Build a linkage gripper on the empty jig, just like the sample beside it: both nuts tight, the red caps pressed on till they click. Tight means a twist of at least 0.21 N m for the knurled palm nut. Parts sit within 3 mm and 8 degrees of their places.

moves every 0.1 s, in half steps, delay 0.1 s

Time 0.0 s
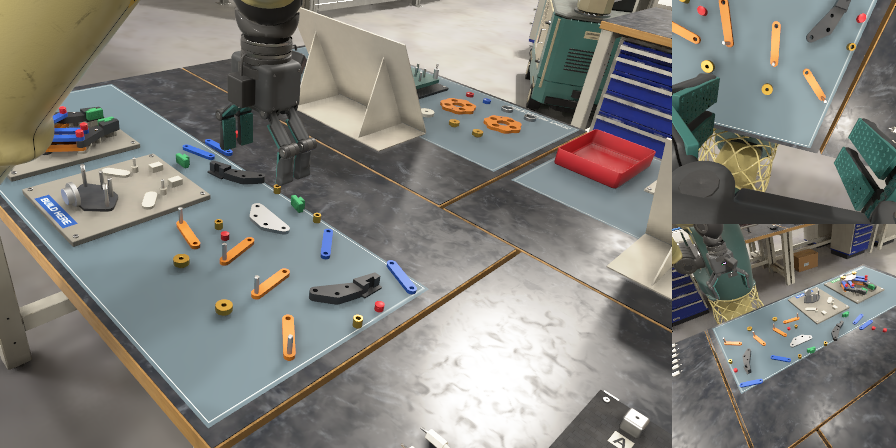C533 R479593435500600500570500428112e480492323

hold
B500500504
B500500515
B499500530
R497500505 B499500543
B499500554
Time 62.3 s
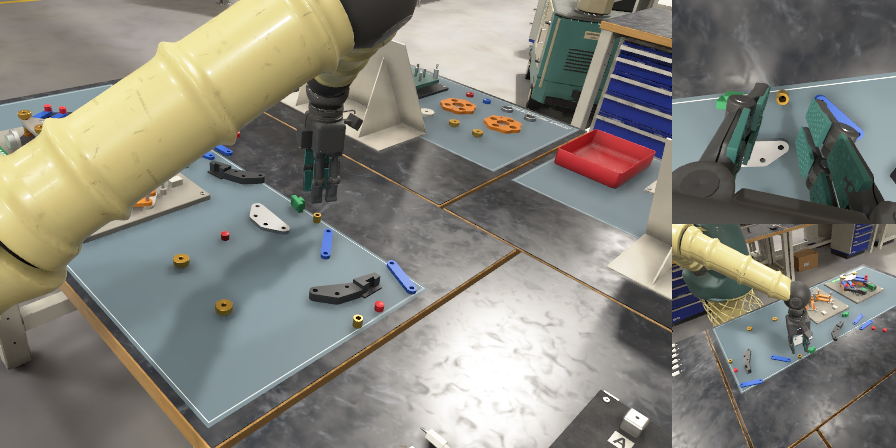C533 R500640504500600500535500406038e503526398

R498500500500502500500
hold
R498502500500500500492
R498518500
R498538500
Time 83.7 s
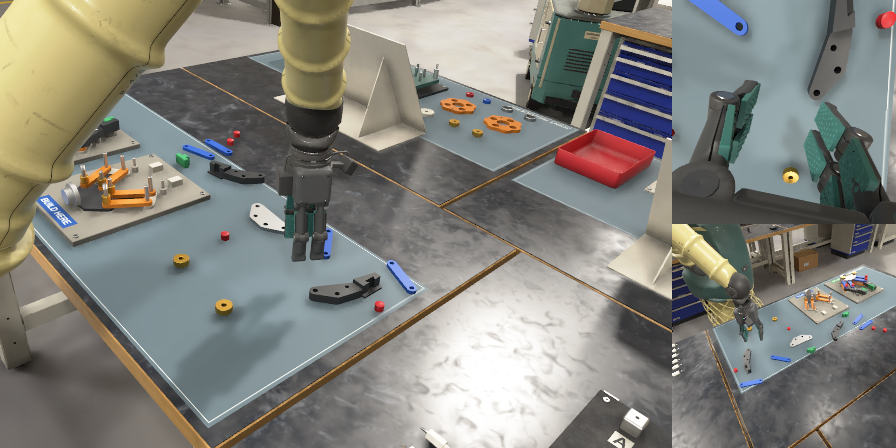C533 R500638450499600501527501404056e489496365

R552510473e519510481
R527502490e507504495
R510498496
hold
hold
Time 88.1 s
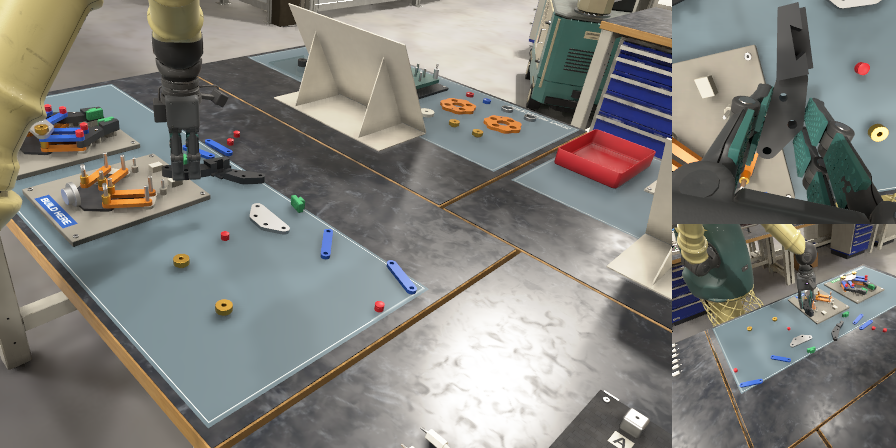C533 R430633506500600499526499403033e444495421

R399500577e436526559
R399500579e434530559
R403500576e436532555
R410504569e441532550
R435514549e458530539
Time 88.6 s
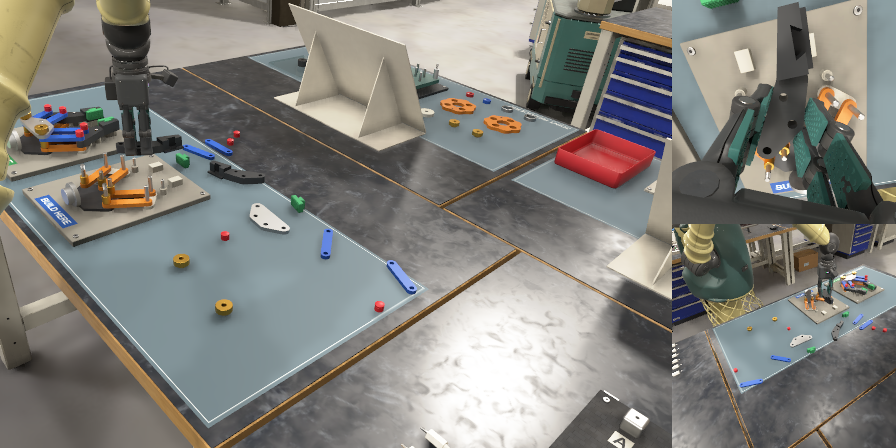C533 R403633527500600499526499403033e426504437

R464522528e476524528
R487518510
R498508502
hold
R500500500
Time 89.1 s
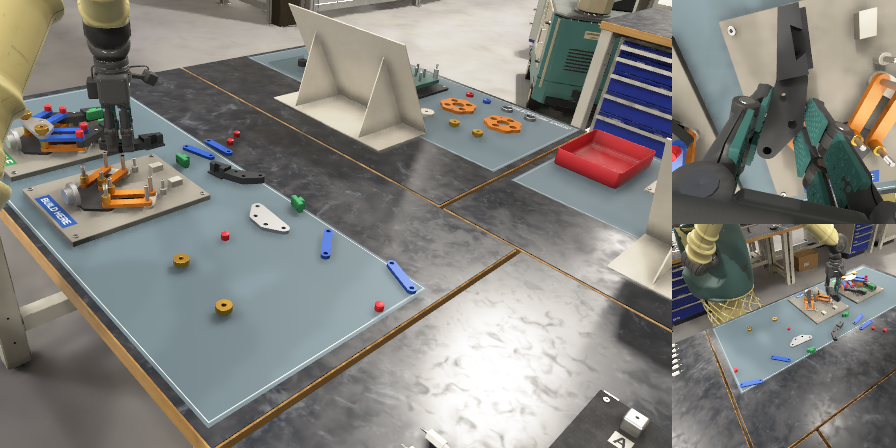C533 R396637532500600500526500403033e423507441

hold
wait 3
R502502500
R502506498
R500508498
R498510500
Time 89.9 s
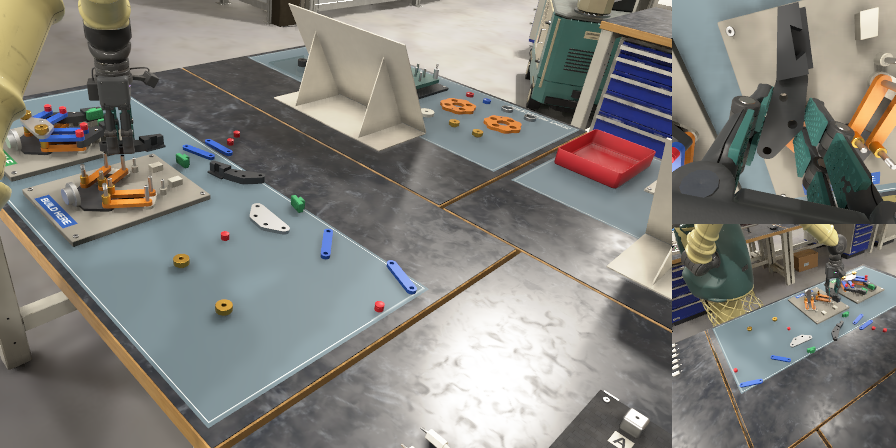C533 R396638532500600500526500403033e423508441

R498510500
R500510500
R500510498
R500510498
R500508500502498500500
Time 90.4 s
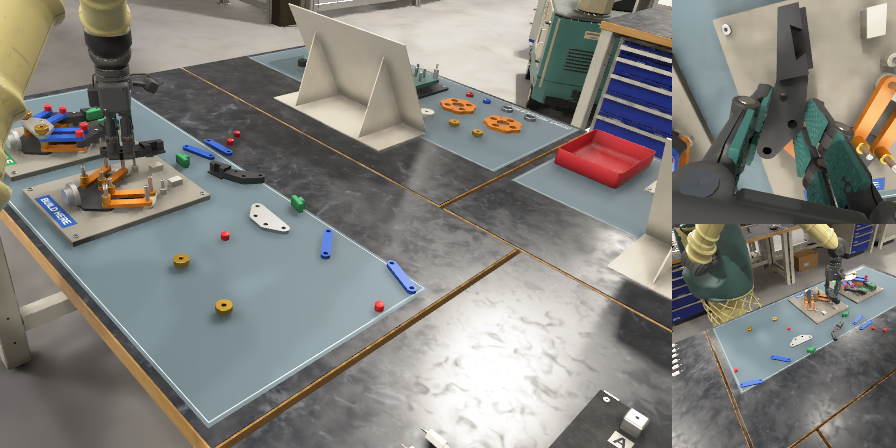C533 R396642532500600500526500403033e423509443

R500508500
R500510500500500500500
R500512500
R500510500
R500510498
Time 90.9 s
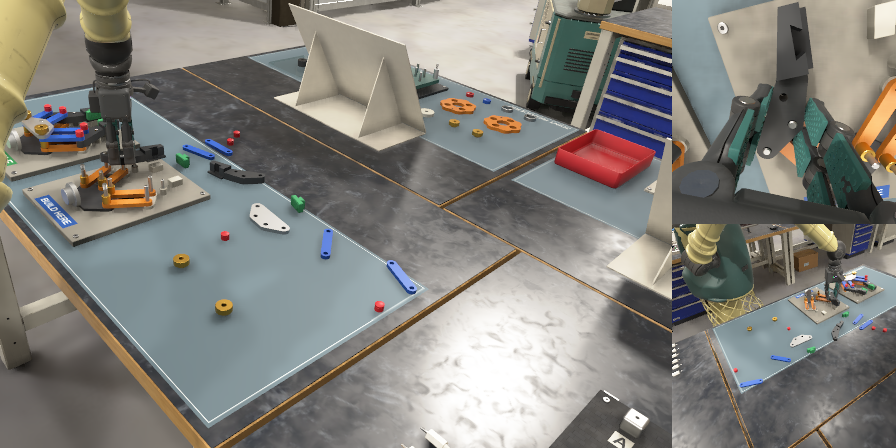C533 R396645532500600500527500404033e422511444

R500510498
R500510500
R498510500
R498506500
R500502500500500500510
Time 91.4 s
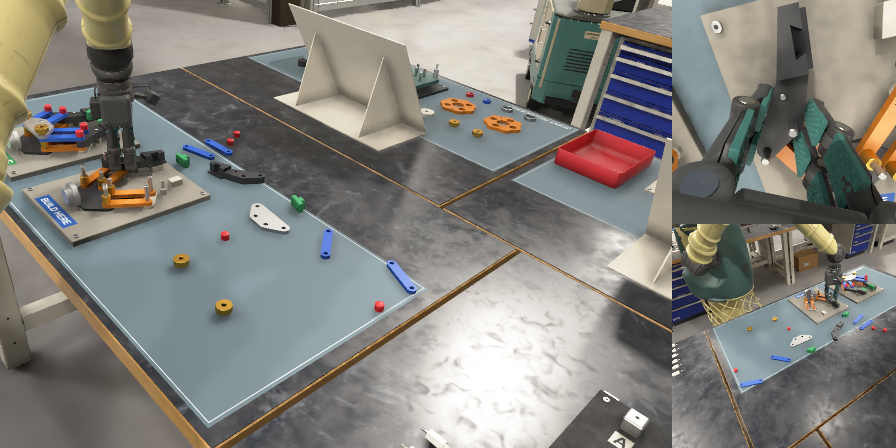C533 R396648532500600500527500404033e422512445

hold
hold
hold
hold
hold
R500476500e508490489
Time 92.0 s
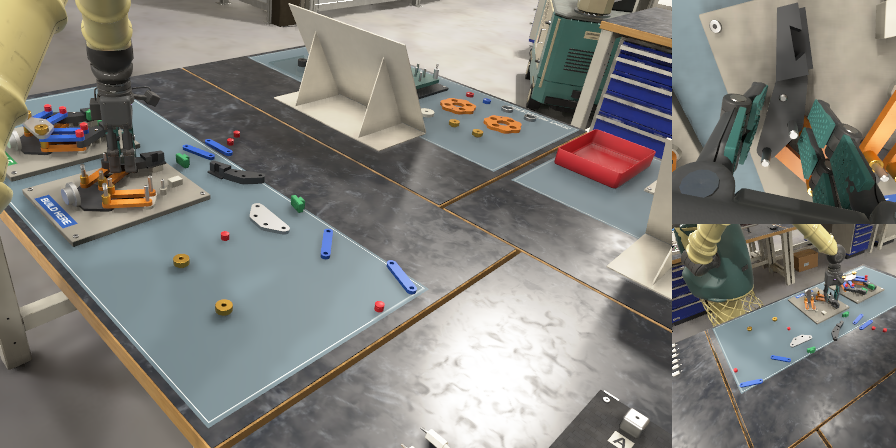C533 R396648532500600500527500404043e422512445

R500450500e511478478
R508438501500496500500e514472475
R518442501500488500512e525478476
R537458506500468500500e550494482
R554478508498444500500e573512490
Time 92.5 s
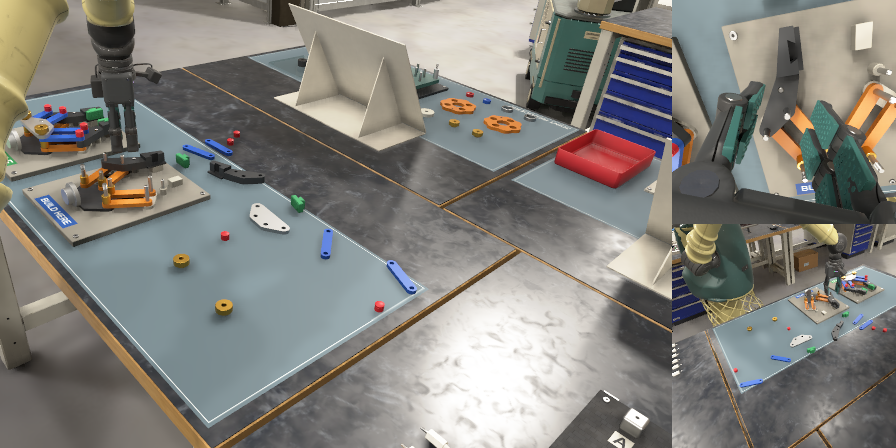C533 R400634533500600501538501408055e429507439

R562492506498430500500e584522495
R558500505500424500500e585528497
R554500506500424500500e578532496
R552500506500424500500e574534494
R554500508500424500500e572536495
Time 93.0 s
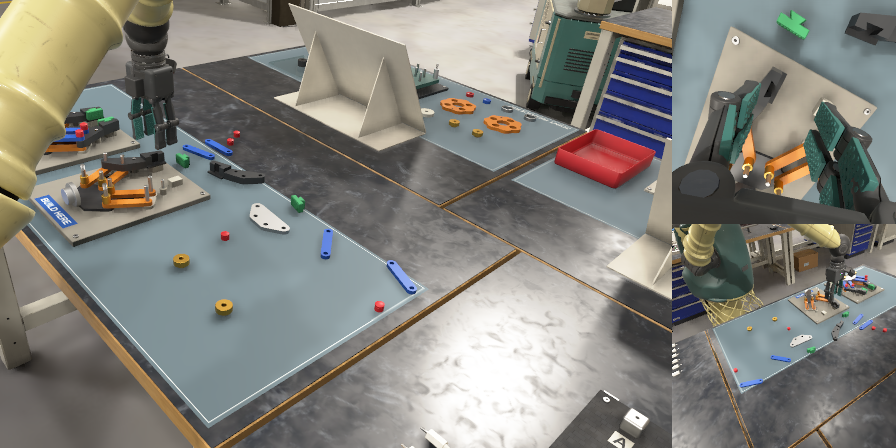C533 R416633535499600500589501455055e452515437

R554500508500424498500e570536493
R554500508500424500500
R554502506500424500500
R554500508500424500500
R554502506500422498500e555540491
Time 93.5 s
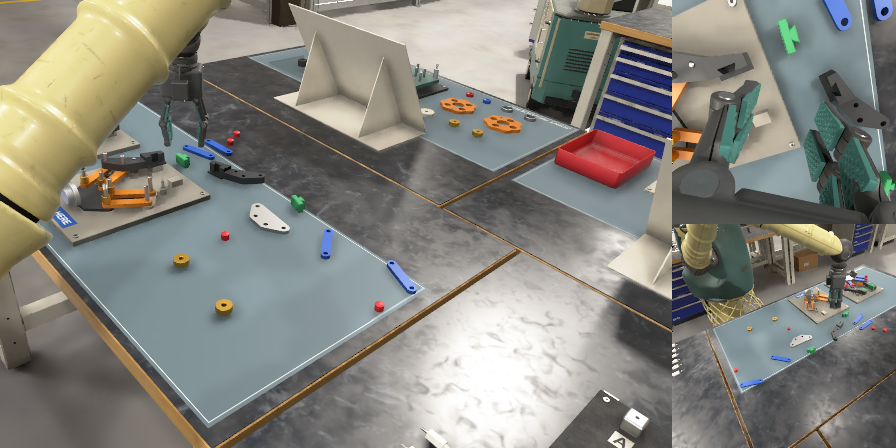C533 R431633537500600500596500527055e469525435

R552504506500422500500e553542492
R552508508500424500500e547542492
R554510508500424500500e543542493
R552514506500424500500e541542493
R554516506500424500500e540542494
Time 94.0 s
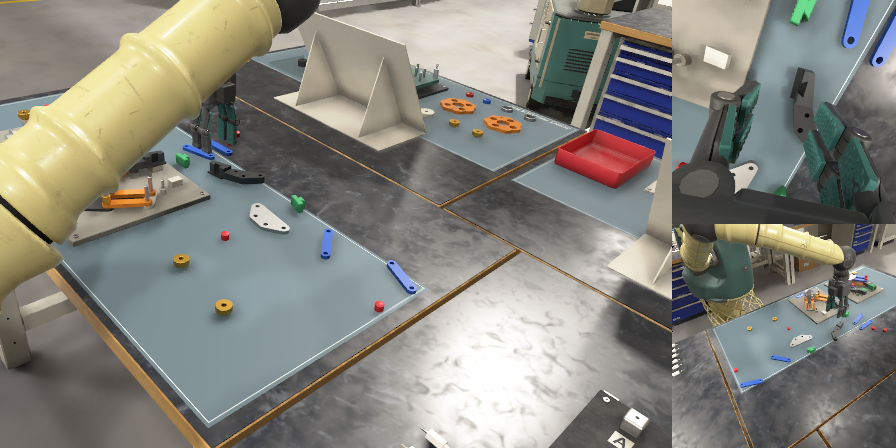C533 R446635539500600500553500585055e483537432

R556518507500428500500e537540492
R554520506500448500500e529534493
R543518505500472500500e519524495
R523510502500488498500e510514498
Re502502500
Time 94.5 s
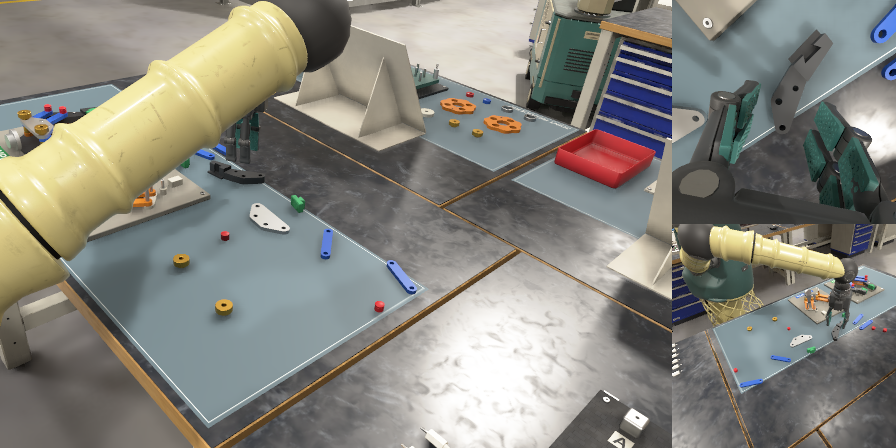C533 R459640540500600500514500599055e490545431

R498498500
hold
R500502500500500500493
R500520500
R498538500
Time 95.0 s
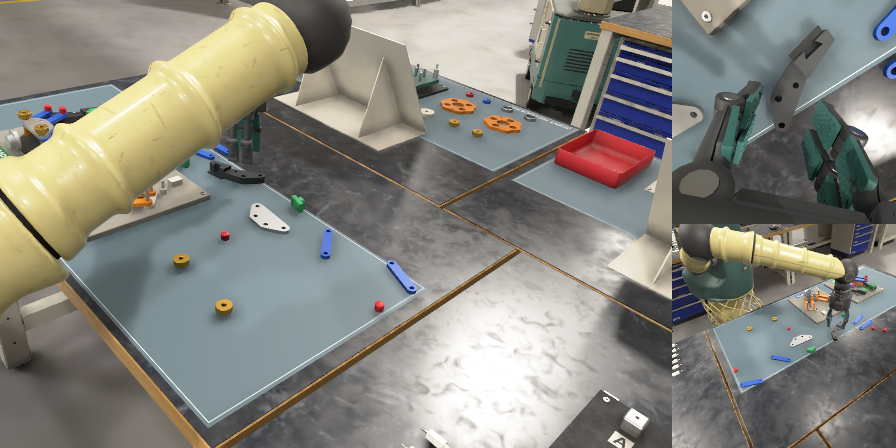C533 R459641540500600500514500599048e490545431

R498552500
R500554500
R500542500502502500500
R500526500
R498510498500500500500
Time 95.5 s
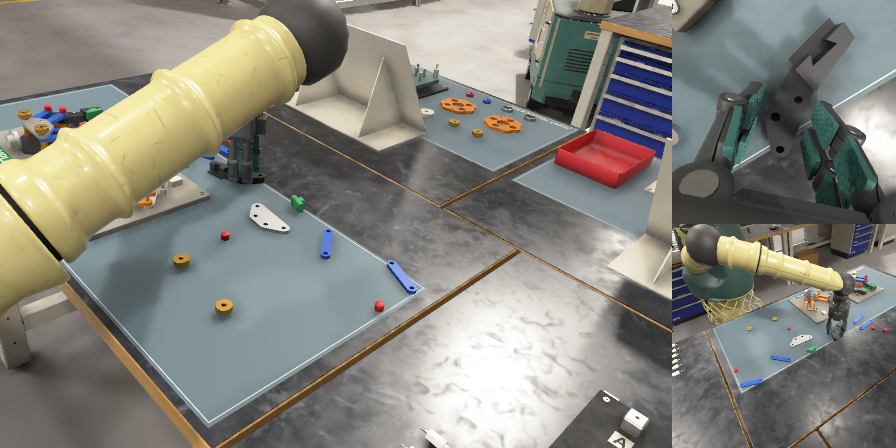C533 R459653540500600500515500599048e490550434

R498502498e504508499
hold
hold
hold
R500500500500500500460
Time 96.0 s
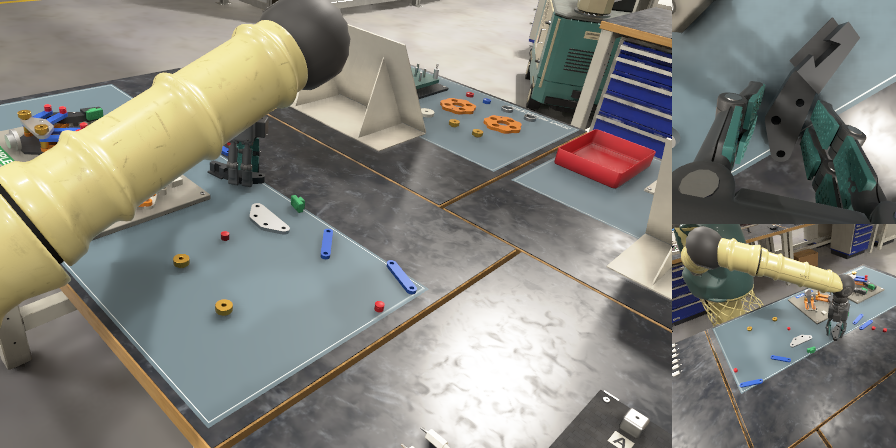C533 R459654540500600500514500599048e490551434

R500500500500500500460
R500500500500500500460
R498500500500500500490
R498500500500500500490
R500500500500500500490
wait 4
R498470500
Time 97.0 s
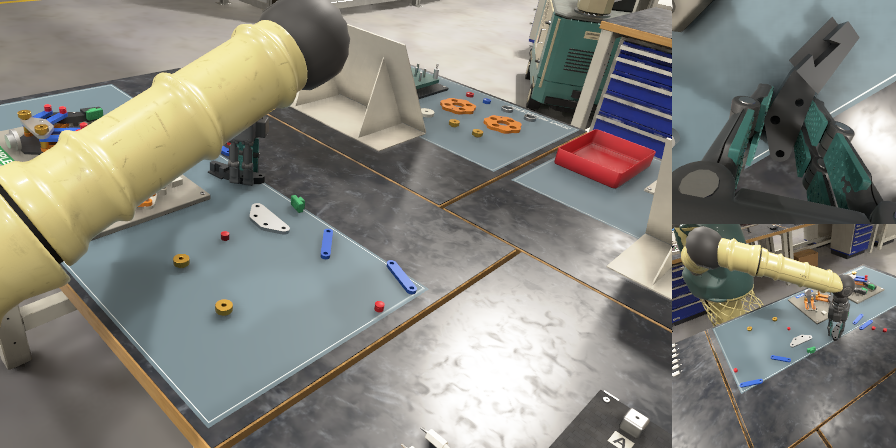C533 R459654540500600500514500599033e490551434

R498442500
R495426497500504500500
R491430493500512500500e499468482
R480440487500528500500e495464483
R466454475500548500500e489456483
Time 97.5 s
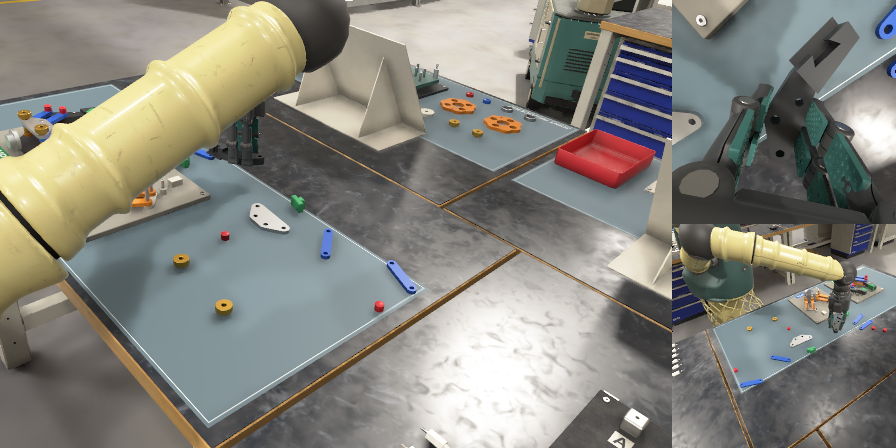C533 R458639539500600500521500598033e489542430

R450466465500564500500
R441476459500572500500
R438488455500576500500e472446488
R440494455500576500500e470450489
R440496455500576502500e464448492
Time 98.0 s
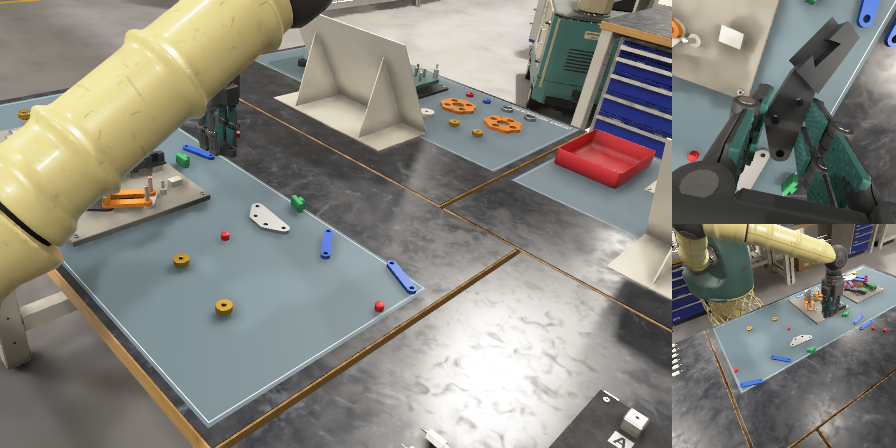C533 R443632529501600501576499565033e482527426

R438496455500578502500e458446492
R436498455500578500500e450444494
R438500455498576500500
R438500453498574500500
R440502455500566500500
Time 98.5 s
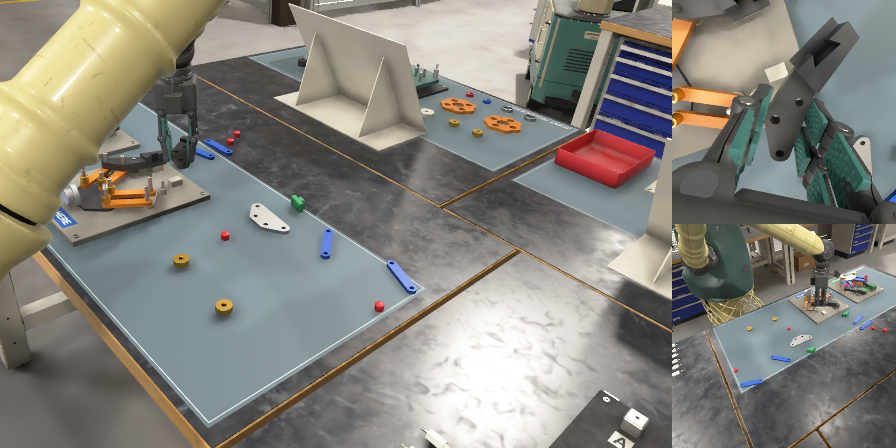C533 R426633516500600500600500497033e467511424

R452514467500542500500e458472501
R471524480500518502500
R491522491
R497510496
hold
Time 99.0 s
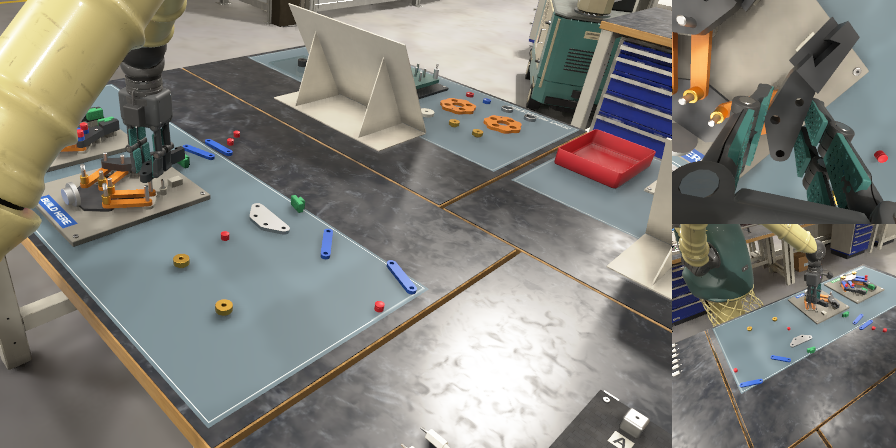C533 R417637510500600500595500470033e461507425

R498498500
hold
hold
hold
R500502500
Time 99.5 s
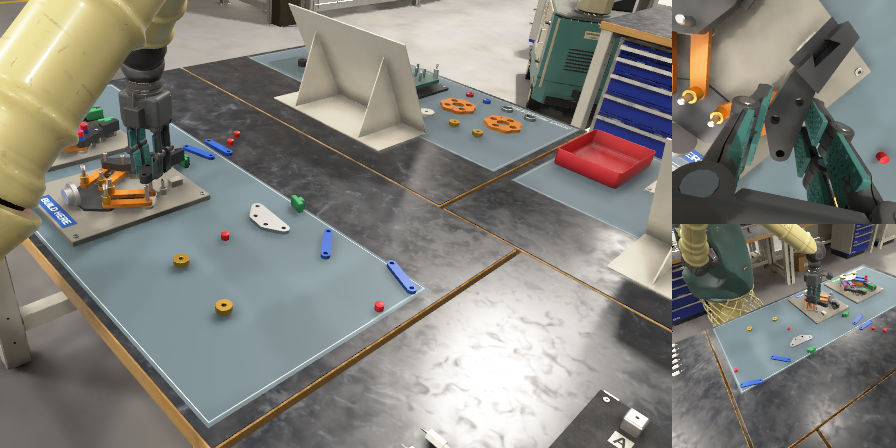C533 R417637510500600500596500470033e461508425

R502508500
R502510500
R500510500
R498510500
R498510500
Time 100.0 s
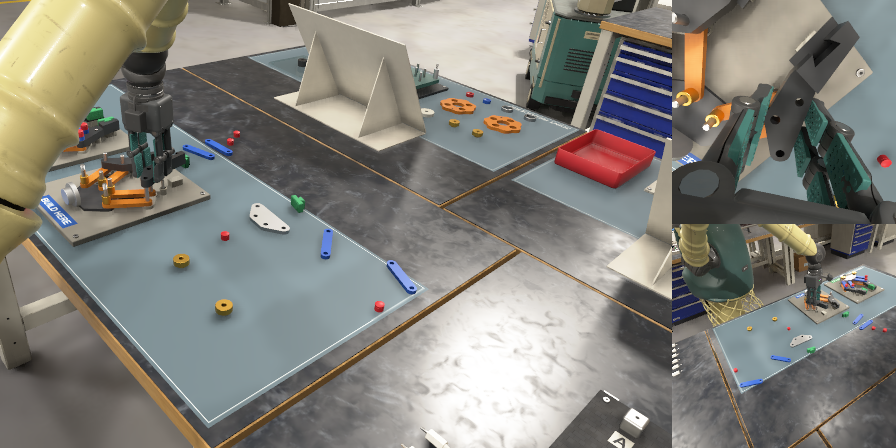C533 R418640510500600500596500471033e461509426

R500510500
R500510500
R500510500
R500510500
R500510498
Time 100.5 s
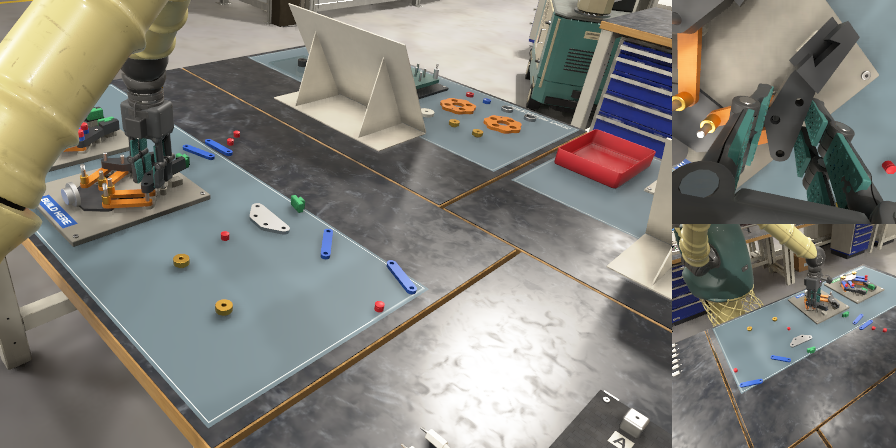C533 R418643510500600500596500471033e460510428

R498510498
R498508500
R500508500
R500510500
R500510500e509510505
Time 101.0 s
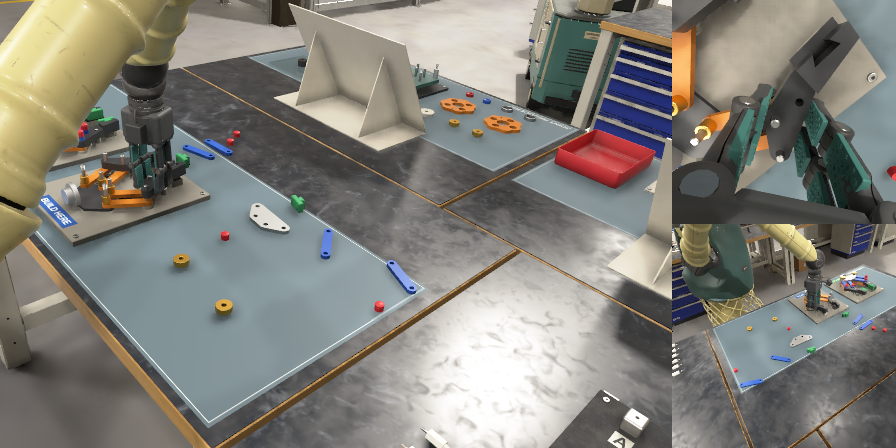C533 R417646510500600500596500470033e460511429

R500508500e509508503
R500506500e502502502
R498504498500500502510e500500502
hold
hold
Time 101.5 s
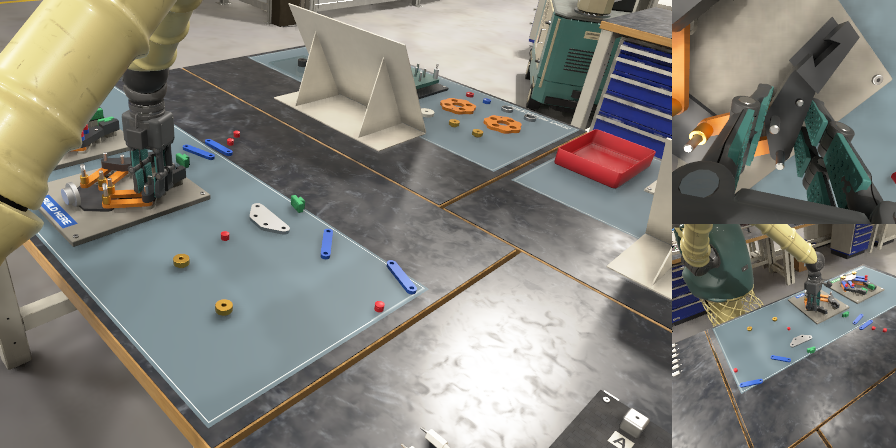C533 R417648510499600500596501470040e461512430

hold
R500498500
hold
hold
hold
R500474500
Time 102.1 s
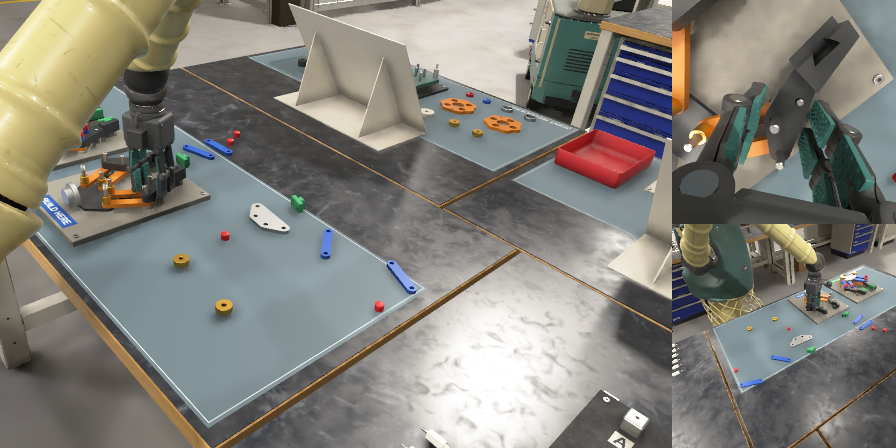C533 R417648510499600500596501471043e461512430

R502446500
R514432496e516474461
R531438491500498498497e529480455
R566460481500496498500e549490450
R597482470500494500500e568500443
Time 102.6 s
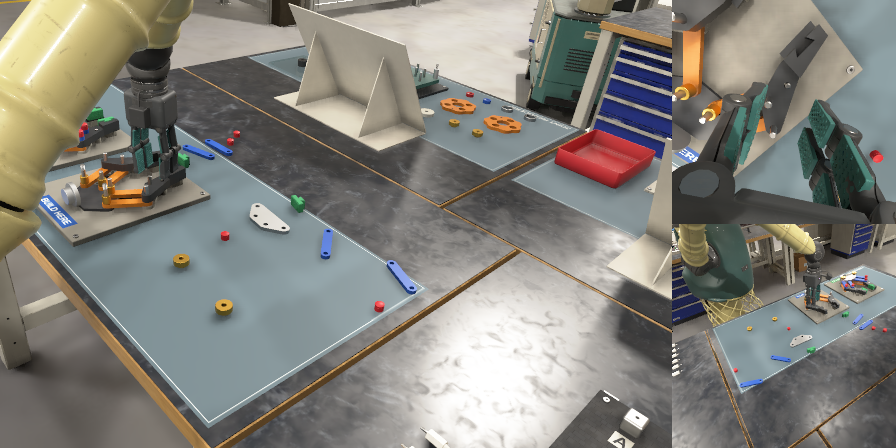C533 R421635509499600501596501471042e464507422

R614494466500490500500e575510439
R620498463498488500500e577516437
R622500462498488500500e575518435
R624500464500490498500e571520434
R624500462500490498500e567524435
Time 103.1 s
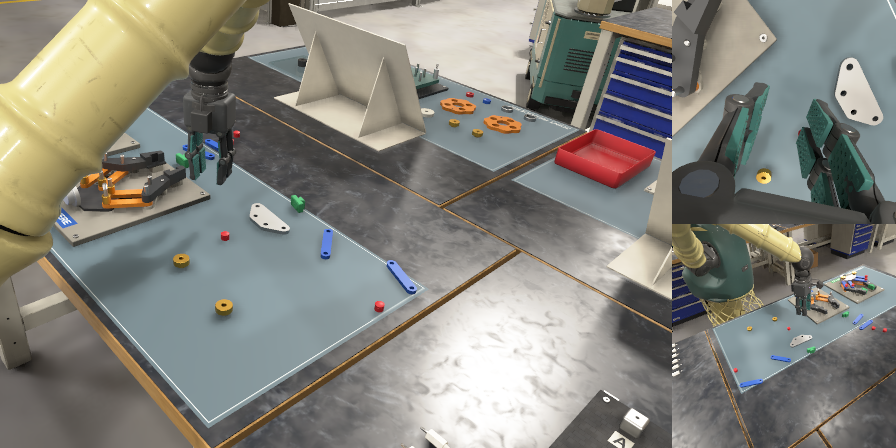C533 R455633499499600500598501481040e489511401

R622502462500488498500e563526435
R624508464500488498500e561530438
R620516465498490498500e556536445
R616524465498490498500e551538449
R608526469500492498500e543536455
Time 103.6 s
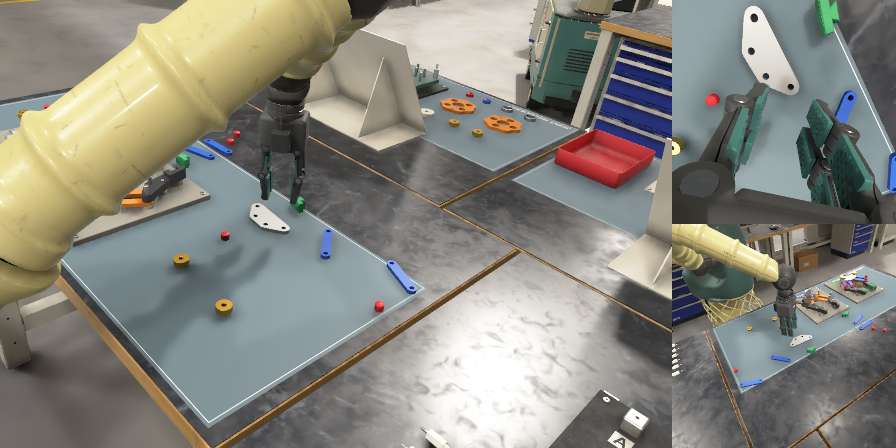C533 R489635489499600500600501491040e506521383

R585522474499494496500e531528467
R554516483
R525508494500500498500
R508500499
hold
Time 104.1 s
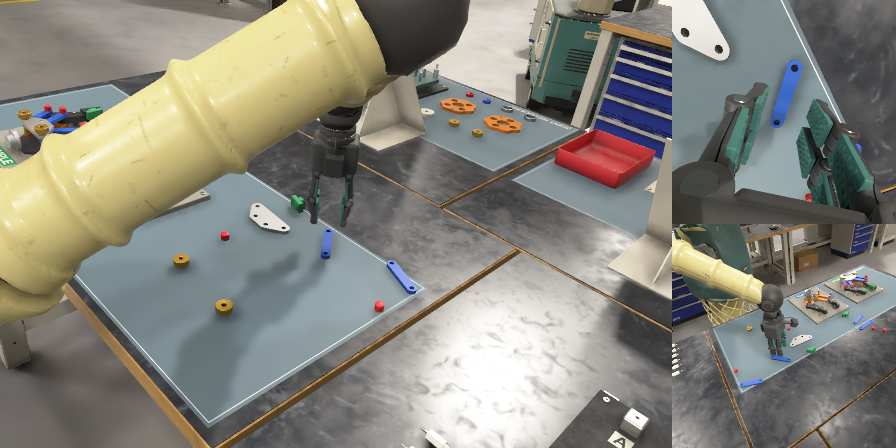C533 R506640484500600500600500495040e511526378

hold
R496520503500500500492
R494542503
R496556503
R498556500e506522523
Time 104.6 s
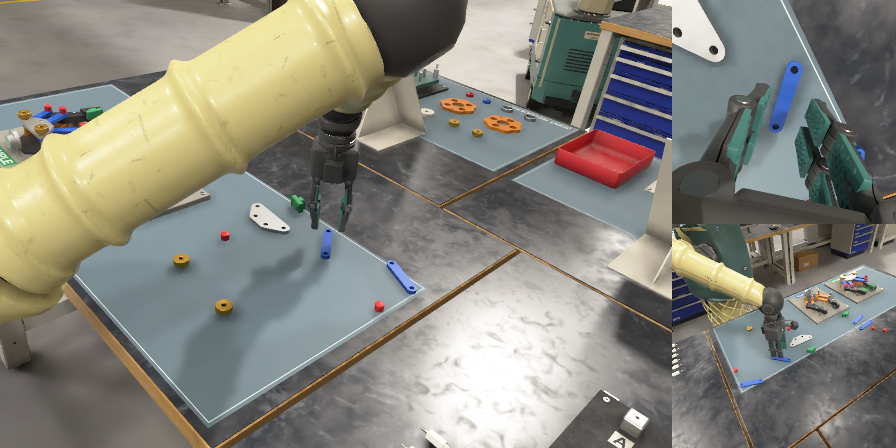C533 R505646484500600500600500495032e511528382

R498544500e506520515
R498526500e504512510
R498512498e501504504
Re500500502
R500500500
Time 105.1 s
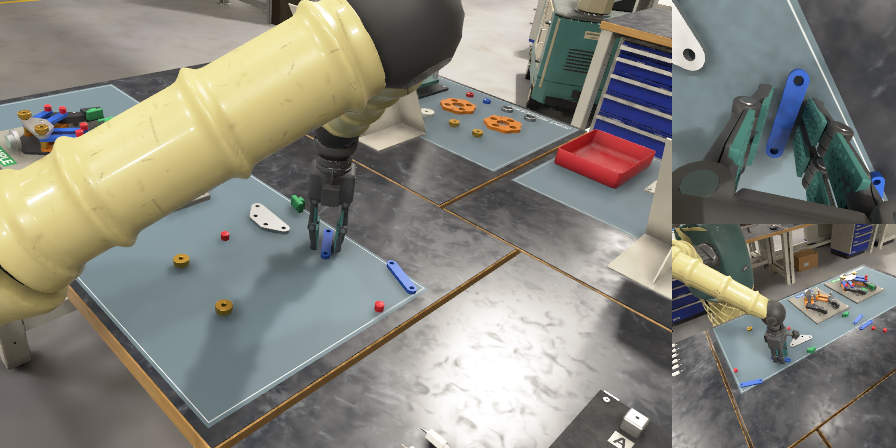C533 R505655484500600500600500495032e512531385

R500500500500502500468
hold
hold
hold
hold
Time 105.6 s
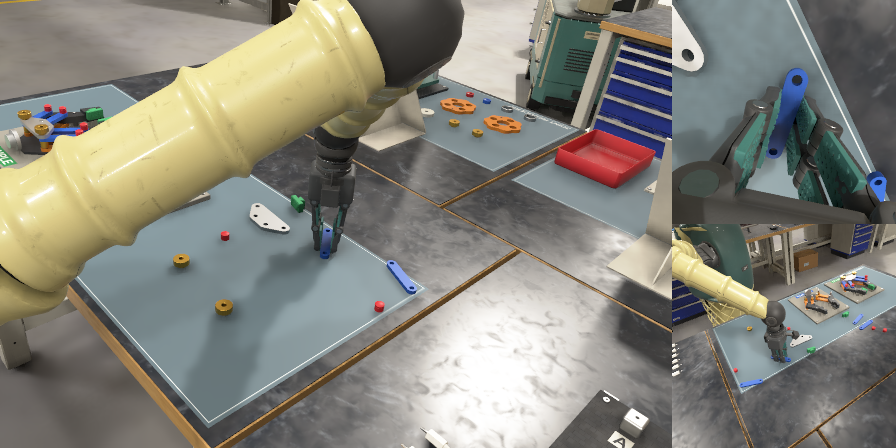C533 R505655484500600500600500494018e512530385

hold
R500470500
R498438500e496478474
R490420502500502498500e491472471
R480420503500506498500
R455432507500514500500
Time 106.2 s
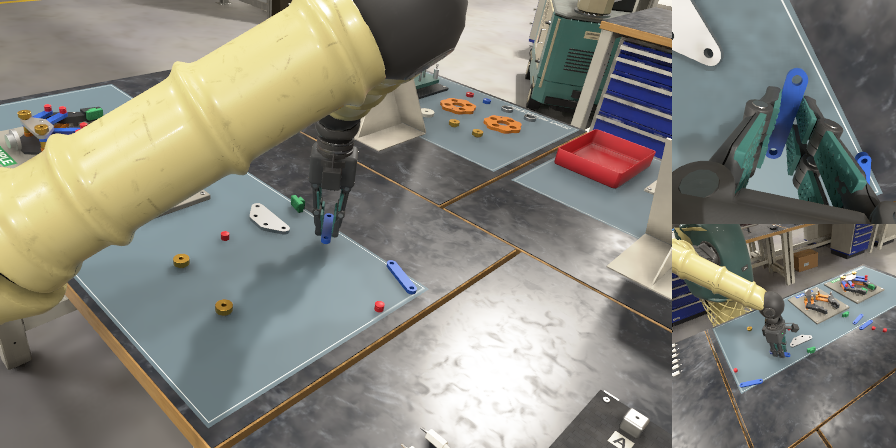C533 R504642484500600501600500493018e510524379

R425452512498526500500
R399472516498538500500e447450539
R383486519500546500500e441450548
R377496517502550500500e430448556
R375500518502552502500e420448559
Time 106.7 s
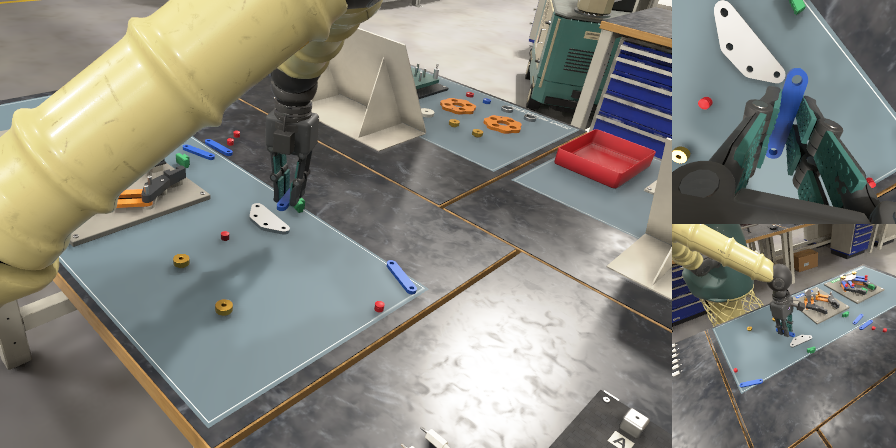C533 R480633488501600500592499461018e494510390

R372500520500552502500e413452562
R370498523500552502500e405454564
R372500520500552502500e398458561
R374498520502552502500e393462555
R374498520502552502500e391466552
